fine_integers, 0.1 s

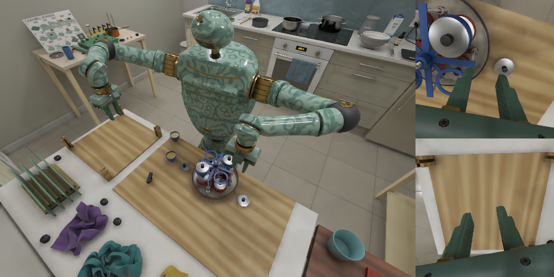R 432 -317 238, 0 0 -100, 100 8 0, 32. L 393 260 172, 1 -1 -100, 8 100 -1, 32. Base. Camera 808 335 773, -60 -31 -74, -46 89 0
43250,-31691,23850,-21318,-23065,28,3202,39270,25954,17226,1213,31314,-174,3199,0,0,0

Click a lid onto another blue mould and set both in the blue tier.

43259,-31685,23851,-21321,-23074,18,3202,41459,28775,13751,652,31342,-36,3199,-3,4,0
